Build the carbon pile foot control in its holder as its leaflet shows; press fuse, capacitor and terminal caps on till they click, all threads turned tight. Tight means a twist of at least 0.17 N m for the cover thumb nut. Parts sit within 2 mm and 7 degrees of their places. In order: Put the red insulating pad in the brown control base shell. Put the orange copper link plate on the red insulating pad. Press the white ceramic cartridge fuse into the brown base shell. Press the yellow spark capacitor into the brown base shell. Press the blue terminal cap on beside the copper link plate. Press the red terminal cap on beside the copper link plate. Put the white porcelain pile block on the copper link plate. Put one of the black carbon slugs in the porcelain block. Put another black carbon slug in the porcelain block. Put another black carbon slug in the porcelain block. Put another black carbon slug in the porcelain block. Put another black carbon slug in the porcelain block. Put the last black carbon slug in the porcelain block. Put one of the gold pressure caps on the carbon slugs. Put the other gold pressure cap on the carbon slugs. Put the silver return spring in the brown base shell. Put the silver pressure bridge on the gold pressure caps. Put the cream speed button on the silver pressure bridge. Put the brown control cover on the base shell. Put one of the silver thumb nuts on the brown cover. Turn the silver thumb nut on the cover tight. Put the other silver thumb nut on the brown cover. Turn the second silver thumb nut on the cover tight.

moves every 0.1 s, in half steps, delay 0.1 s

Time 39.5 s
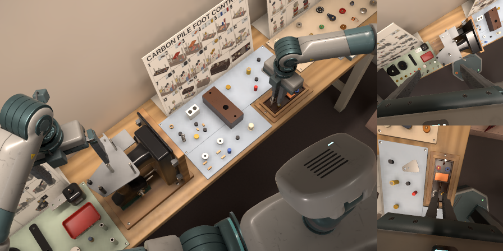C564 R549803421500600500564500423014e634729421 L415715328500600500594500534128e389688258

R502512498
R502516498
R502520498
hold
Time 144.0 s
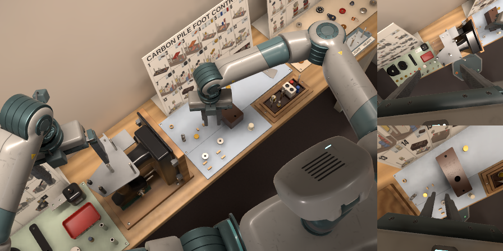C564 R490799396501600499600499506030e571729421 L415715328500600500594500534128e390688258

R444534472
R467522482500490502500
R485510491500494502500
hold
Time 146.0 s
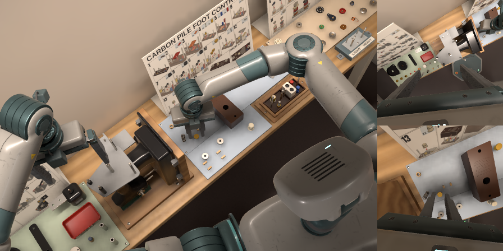C564 R479807390500600500598500518030e559734416 L415715328500600500594500534128e390688258

R502522500
R502516500
R502510498
R502504498
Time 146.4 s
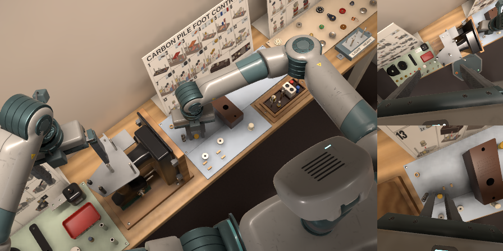C564 R479810391500600500598500517030e559736416 L415715328500600500594500534128e390688258

hold
hold
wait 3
R502498500500500500470
hold
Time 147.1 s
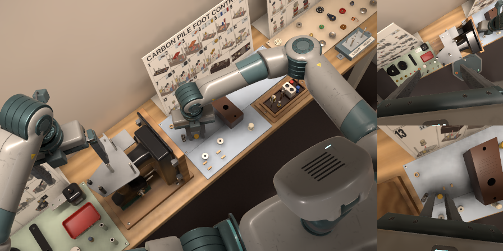C564 R479811391500600500598500518030e559737416 L415715328500600500594500534128e390688258

hold
hold
R504494500
R508490501500502500500
R519476507500508500500
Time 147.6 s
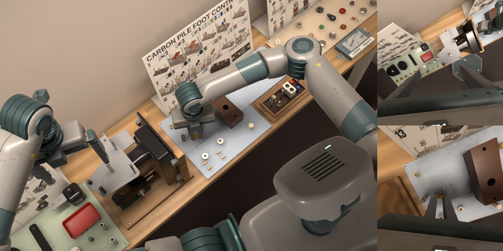C564 R479811391500600500598500518017e559736416 L415715328500600500594500534128e390688258

R533456516500514500500
R552438526500522502500
R573424537500528500500
R590420545500532500500
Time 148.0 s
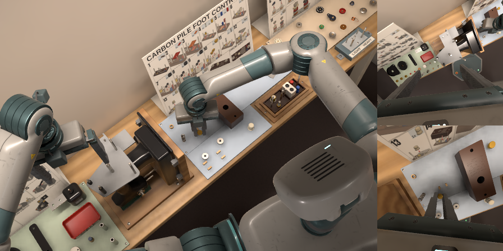C564 R484804394500600500600500509017e567732420 L415715328500600500594500534128e390688258

R598420551500536500500
R602430553500536500500
R604448552500538498500
R604466552500538498500
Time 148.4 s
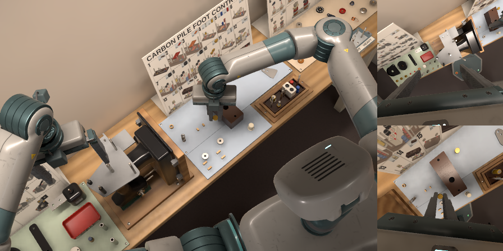C564 R497793401499600500600501492017e580726424 L415715328500600500594500534128e390688258

R606482552500538498500
R606492554500538498500
R606496554500538500500
R604498552500536500500
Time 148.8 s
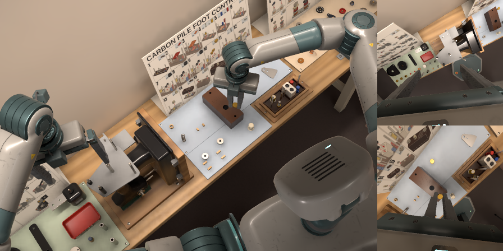C564 R516789411500600500595500468017e602724426 L415715328500600500594500534128e390688258

R604498552500536500500e608494494
R604498552500536498500
R604498552500538498500
R604498552500538500500
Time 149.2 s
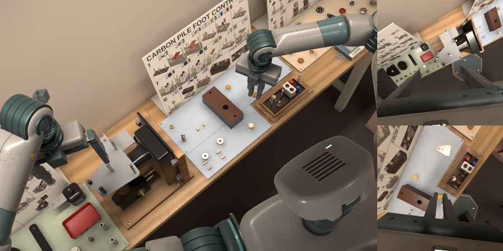C564 R533789419500600500586500450017e620723424 L415715328500600500594500534128e390688258

R604502554500538500500
R600510553500536500500
R594520547500534500500
R579530538500530500500
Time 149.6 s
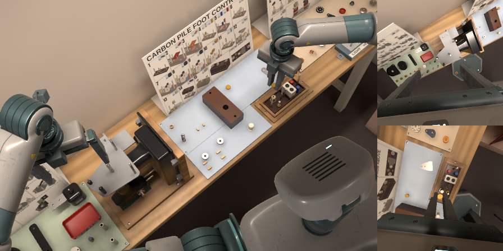C564 R547789427500600500576500435017e632724422 L415715328500600500594500534128e390688258

R558538528500524498500
R537536517
R519526511502508500500
R510516503
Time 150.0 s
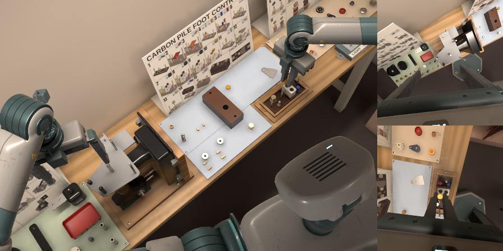C564 R558795433500600499565499424017e642728418 L415715328500600500594500534128e390688258

hold
hold
hold
hold
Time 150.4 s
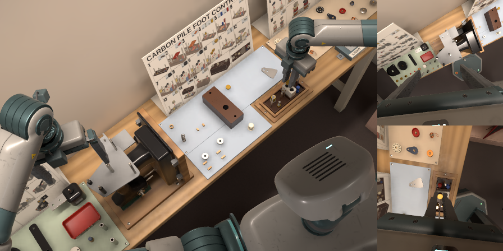C564 R559797433500600500564500423017e642728418 L415715328500600500594500534128e390688258

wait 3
R500500500
R500504500
R500512498
R502518498
R502516498
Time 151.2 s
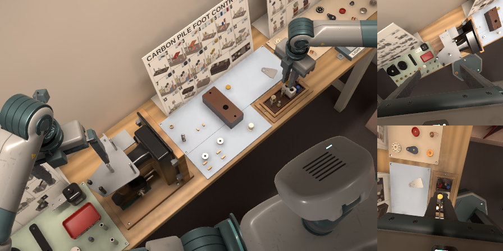C564 R558799433500600500564500423017e642729418 L415715328500600500594500534128e390688258

R502512498
hold
hold
R502500500
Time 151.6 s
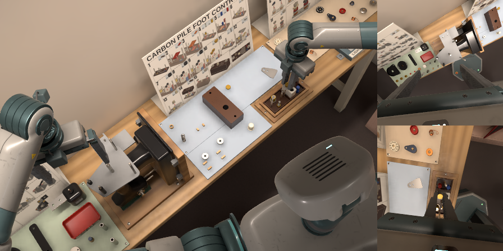C564 R558800433500600500564500424017e642730418 L415715328500600500594500534128e390688258

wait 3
R502500498
R502502498
R502504498
hold
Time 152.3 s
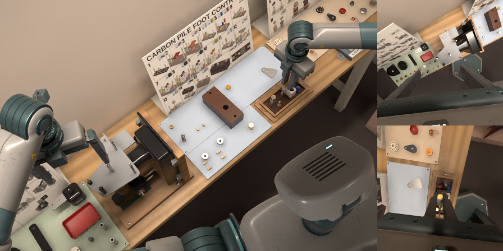C564 R558801433500600500564500423017e642730418 L415715328500600500594500534128e390688258

R502502500
hold
hold
hold
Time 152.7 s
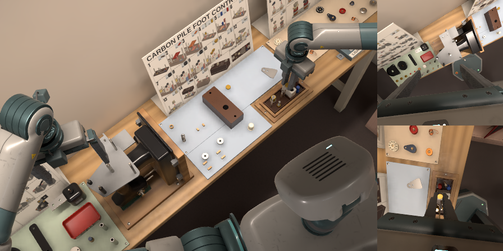C564 R559801433500600500564500423017e642731418 L415715328500600500594500534128e390688258

hold
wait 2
R500500498
Re494494502
hold
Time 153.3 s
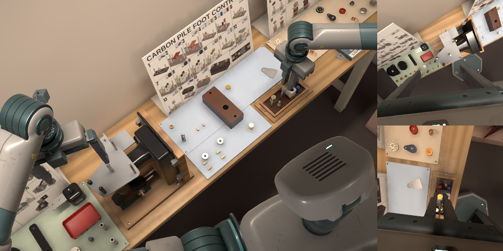C564 R558801433500600500564500423017e642730418 L415715328500600500594500534128e390688258

hold
hold
hold
R502500498498500500513
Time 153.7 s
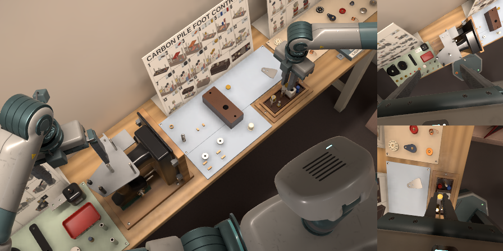C564 R558801433500600500564500423017e642730418 L415715328500600500594500534128e390688258

hold
hold
hold
R502494500
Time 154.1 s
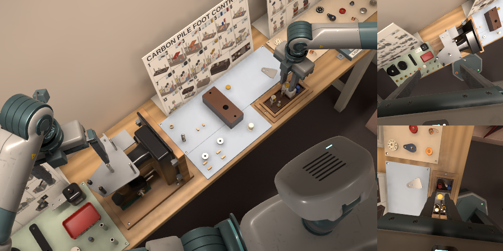C564 R558802433500600499564499423030e642730418 L415715328500600500594500534128e390688258

R502484500
R500470500
R492448499502494500500
R476436500502484500500
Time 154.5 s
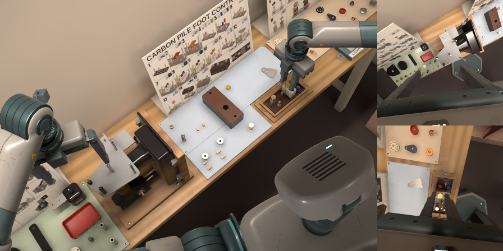C564 R558798433500600499565500424030e642728418 L415715328500600500594500534128e390688258

R442444504500462500500
R406466509500442500500
R373490511500426500500
R353512513500416500500
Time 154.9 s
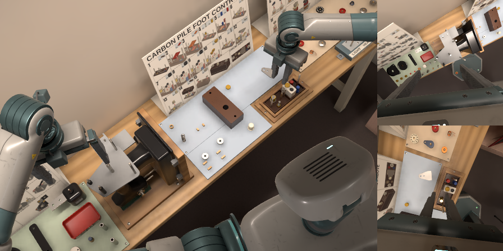C564 R548791434500600500580500440030e634725421 L415715328500600500594500534128e390688258

R343536514500410500500
R343556514500410502500e339526514
R353570513502414502500
R372568509502424502500
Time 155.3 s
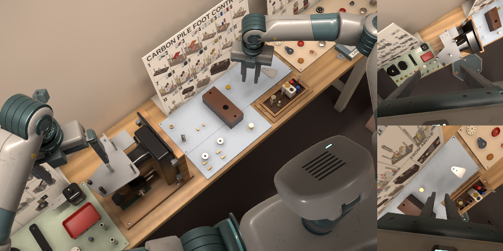C564 R520798437501600499600499490030e604728426 L415715328500600500594500534128e389687258

R410556507502444502500
R444534504502464502500
R474518504
R490506501502492502500
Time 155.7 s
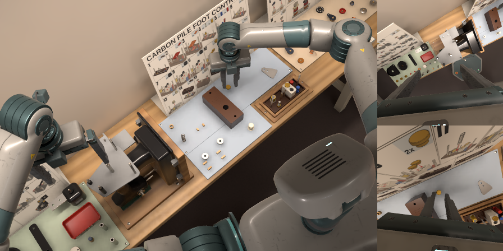C564 R508805438501600499599499515030e592732425 L415715328500600500594500534128e389687258

hold
hold
hold
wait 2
R504502500
